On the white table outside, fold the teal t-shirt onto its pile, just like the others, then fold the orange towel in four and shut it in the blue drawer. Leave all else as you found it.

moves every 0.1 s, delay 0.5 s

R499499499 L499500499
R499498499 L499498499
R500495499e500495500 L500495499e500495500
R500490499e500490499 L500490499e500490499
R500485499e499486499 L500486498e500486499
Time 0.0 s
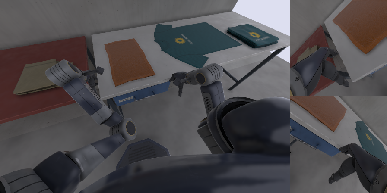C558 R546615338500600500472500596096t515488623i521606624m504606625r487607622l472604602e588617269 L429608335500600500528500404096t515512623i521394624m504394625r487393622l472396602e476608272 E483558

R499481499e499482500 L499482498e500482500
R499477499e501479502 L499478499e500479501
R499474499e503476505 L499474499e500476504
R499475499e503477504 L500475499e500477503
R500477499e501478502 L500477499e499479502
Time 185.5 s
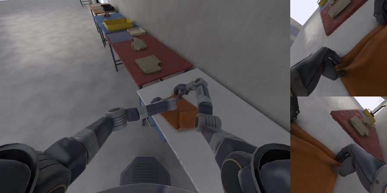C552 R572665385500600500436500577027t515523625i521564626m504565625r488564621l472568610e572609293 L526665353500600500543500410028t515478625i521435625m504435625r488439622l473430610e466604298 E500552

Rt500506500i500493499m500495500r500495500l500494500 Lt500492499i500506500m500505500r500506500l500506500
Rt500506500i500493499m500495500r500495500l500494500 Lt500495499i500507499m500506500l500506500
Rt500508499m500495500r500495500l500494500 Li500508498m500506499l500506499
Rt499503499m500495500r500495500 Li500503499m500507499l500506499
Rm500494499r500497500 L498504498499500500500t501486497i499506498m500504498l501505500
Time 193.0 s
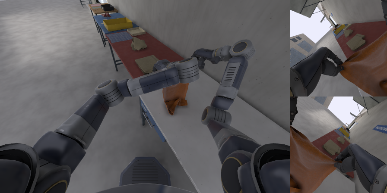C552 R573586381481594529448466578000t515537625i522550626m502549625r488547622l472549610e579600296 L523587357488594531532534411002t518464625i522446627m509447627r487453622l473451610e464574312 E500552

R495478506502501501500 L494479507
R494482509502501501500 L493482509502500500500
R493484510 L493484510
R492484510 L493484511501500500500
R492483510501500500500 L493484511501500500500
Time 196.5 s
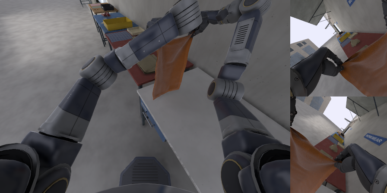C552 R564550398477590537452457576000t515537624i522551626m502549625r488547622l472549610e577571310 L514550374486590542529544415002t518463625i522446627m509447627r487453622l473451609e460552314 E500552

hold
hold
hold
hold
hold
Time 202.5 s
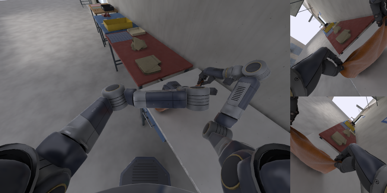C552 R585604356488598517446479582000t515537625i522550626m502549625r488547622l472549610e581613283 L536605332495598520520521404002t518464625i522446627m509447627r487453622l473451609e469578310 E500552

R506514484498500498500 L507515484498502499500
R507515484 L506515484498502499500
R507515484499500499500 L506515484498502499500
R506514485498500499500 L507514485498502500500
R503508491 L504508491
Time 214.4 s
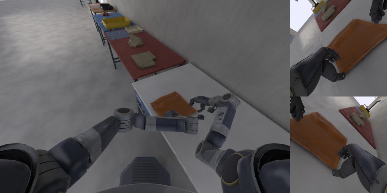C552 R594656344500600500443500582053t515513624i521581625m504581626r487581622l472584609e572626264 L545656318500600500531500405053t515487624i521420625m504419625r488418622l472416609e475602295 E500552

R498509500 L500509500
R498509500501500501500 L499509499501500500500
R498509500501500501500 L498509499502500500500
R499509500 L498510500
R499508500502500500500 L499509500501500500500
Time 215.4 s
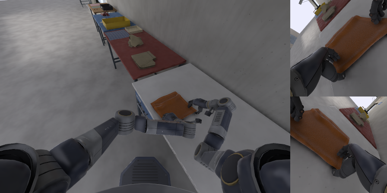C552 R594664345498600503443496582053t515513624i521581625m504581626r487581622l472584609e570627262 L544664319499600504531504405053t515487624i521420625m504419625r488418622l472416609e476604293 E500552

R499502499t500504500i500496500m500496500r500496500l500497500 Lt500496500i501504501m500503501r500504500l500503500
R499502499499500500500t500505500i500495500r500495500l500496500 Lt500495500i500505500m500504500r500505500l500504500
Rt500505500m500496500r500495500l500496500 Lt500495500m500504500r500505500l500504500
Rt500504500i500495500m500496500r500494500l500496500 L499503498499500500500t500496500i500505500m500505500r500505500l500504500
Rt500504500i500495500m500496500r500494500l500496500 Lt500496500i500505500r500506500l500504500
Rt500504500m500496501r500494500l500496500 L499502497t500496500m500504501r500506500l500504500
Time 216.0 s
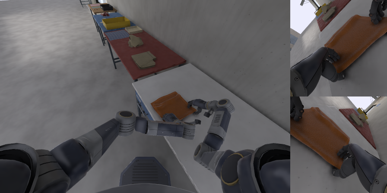C552 R594666346497600505443494582052t515513624i521580625m504580625r487581622l472584609e570628262 L545666319498600506531506405053t515487624i521420625m504419625r488418622l472416609e477604293 E500552

Rt500504500i500495500m500496501r500494500l500496500 Lt500496500i500505500m500504501r500506500l500504500
Rt500504500i500495500m500496500r500494500l500496500 Lt500496500i500505500m500504500r500506500l500504500
Rt500504500i500495500m500495500r500494500l501496500 Lt500496500i500505500m500505500r500506500l500504500
Rt500505500i500495500m500495500r500494500l501495500 Lt500496500i500505500m500505500r500506500l500505500
Rt500505500i500495500m500496500r500494499l500495500 Lt500496500i500505500r500506500l500505500
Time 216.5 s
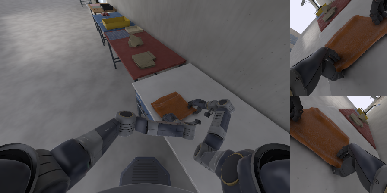C552 R594666346497600505443494582041t515519624i521575625m504575625r487573622l472578610e570628262 L545666319498600506531506405041t515481624i521425625m504425625r488426622l472423609e477604293 E500552

Rt500505500i500495500m500496500r500494499l500495500 Lt500496500i500505500m500504500r500506499l500506500
Rt500505500i500495500m500496501r500494500l500495500 Lt499495500i500506500m500504501r500506499l501506500
Rt499505500i500494500m500496501r500495500l500494500 Lt499495500i500506500m500504501r500506500l501506500
Rt499505500i500494500m500496500r500495500l500494500 Lt500495500i500506500m500504501l500506500
Rt500505500i500494500m500495500r500494500l500494500 Lt500495500i500507500m500505500r500505500l500506500
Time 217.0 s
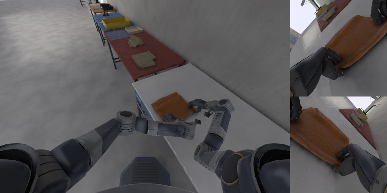C552 R594666346497600505443494582027t515526625i521569625m504568625r487563622l473570610e570628262 L545666319498600506531506405029t515475624i521431626m504431625r488436622l472430610e477604293 E500552

Rt500505500i500493500m500495500r500495500l500494500 Lt500495500i500507500m500505500r500506500l500506500
Rt500506499i500493499m500495500r500494500l500494500 Lt500495500i500508499m500505500r500506500l500506500
Rt500507499i500492499m499495500r500495500l500494500 Lt500494500i500508499m500505500r500506500l500506500
Rt500507499i500497499m499495500l500494500 Lt500493499i500503499m500505500r500505499l500506500
Rt500503499m500495500l501494499 Lt500496499m500506500l500505499
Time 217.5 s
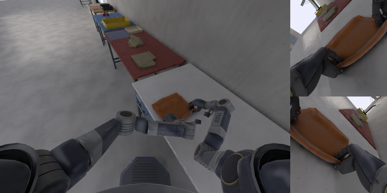C552 R594666346497600505443494582015t515533625i521563626m504563625r487555622l472562610e570628262 L545666319498600506531506405017t515469625i521437626m504437625r488443622l473439610e477604293 E500552

Rt500506499i500496499m500499500r501501499l501499499 Lt501488497i499508498m500503499r500500499l501500499
Rt502521492i499487496m500495497 Lt503473489i499516494m500507496
Rt504536484i499480492m500491495 Lt505459479i498523490m500510494
Rt506544475i498475488m501488494 Lt506456476i498526488m500513494
Lt505458476i497525488
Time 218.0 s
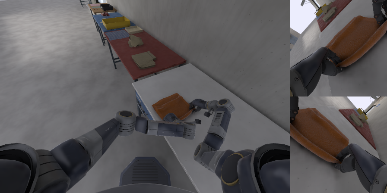C552 R593666346497600505443494582008t515535626i521557626m504557626r487548622l472553610e570628262 L545665320499600506531506405009t515466626i521443627m504442626r487451622l472448610e477604293 E500552

Ll500501500
hold
hold
hold
hold
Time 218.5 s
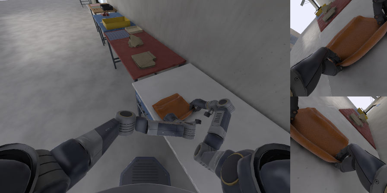C552 R594666346497600505443494582003t516537625i525554626m504556625r488550622l473552609e570628262 L545665320499600506531506405004t516462625i522444626m504442625r487450621l473448609e477604293 E500552

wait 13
R499497500 L498498499499499500500
R499491500 L497492500499498500500
R499487501 L497488501499497500500
R498484501500499500500 L498485501500497500500t505459476
R497483500 L498484500500497500500e502492505
R497483501 L497484501
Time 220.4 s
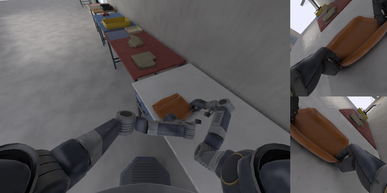C552 R593665346497600505443494582002t515538625i522555626m505556625r488550622l473552609e570628263 L545665320499600506531506405004t516462625i522444626m503443626r487451621l473449609e477604293 E500552

R495482506 L495482507500499500500
R493480511 L492480511
R491479513501501500500 L491479514
R491479513 L491479514501501501500
R492478512 L491479513
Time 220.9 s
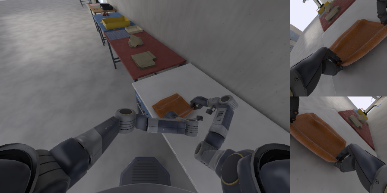C552 R592658346497600504442495581002t515538624i522555626m505556625r488550622l473552609e571627263 L544658320498600505536506407003t516461625i522444626m503443626r487451621l473449609e477602294 E500552

R491478512501500501500 L490479513
R491478513 L491479513e491489511
R491479513 L491479514501500500500
R491479512500501500500 L490478514
R492478512501501500500 L490479513501501500500
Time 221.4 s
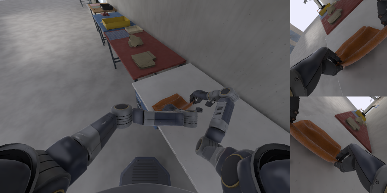C552 R589647353497600505443494582002t515538624i522555626m505556625r488550622l473552609e573625268 L540647327497600506535507407003t516461625i522444626m503443626r487451621l473449609e473598299 E500552

R491478512 L491479513
R491479512501501501500 L491479513
R492479513 L491478513
R491479513 L491479513501501501500
R490481514 L490481515
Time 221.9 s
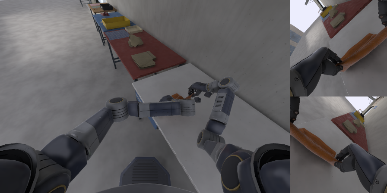C552 R584635360496600506443493582002t515538624i522555626m505556625r488550622l473552609e575621275 L535635335497600507535508407003t516461624i522444626m503443626r487451621l473449609e469593304 E500552

R490483515 L490484515500500500500e492490506
R490484516 L489485516e492489506
R489485516 L489485516e492489506
R489485515 L489485516
R490484515 L490484516
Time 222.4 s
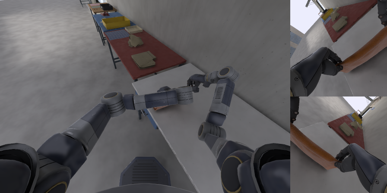C552 R579623369495600507444491583002t515538624i522555626m505556625r488550622l473552609e576614284 L530623344496600509534509406003t516461624i522444626m503443626r487451621l473449609e464587308 E500552

R490483516 L490484516
R490484516 L489485516
R489484516 L489485515
R489484516 L489485515
R489484516 L489484516
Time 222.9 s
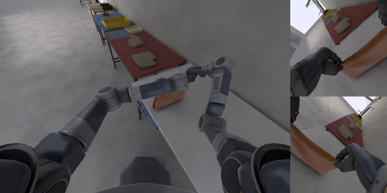C552 R575616377495600507444492583002t515538624i522555626m505556625r488550622l473552609e576608291 L526616353497600508534509406003t516461624i522444626m503443626r487451621l473449609e461582311 E500552

R490484515 L490484516
R490485515 L490484516
R490485515 L489485515
R490484516 L489485516
R489485514 L490485515e496489502
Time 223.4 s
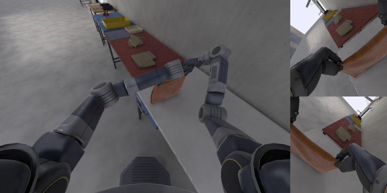C552 R569607387495600507444492583002t515538624i522555626m505556625r488550622l473552609e575599299 L520607362497600508534509406003t516461624i522444626m503443626r487451621l473449609e458578312 E500552

R493490508 L493490508e497490502
hold
R499499498501500500500
hold
hold
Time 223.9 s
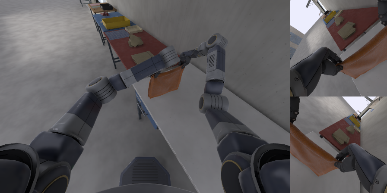C552 R564599397495600507444492582002t515538624i522555626m505556625r488550622l473552609e573588306 L515599372497600508534509406003t516461624i522444626m503443626r487451621l473449609e456573314 E500552

hold
hold
hold
hold
hold
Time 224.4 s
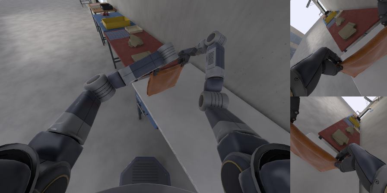C552 R563598398495600508444491582002t515538624i522555626m505556625r488550622l473552609e572585307 L514598373497600508534509406003t516461624i522444626m503443626r487451621l473449609e455570314 E500552

hold
hold
hold
hold
hold
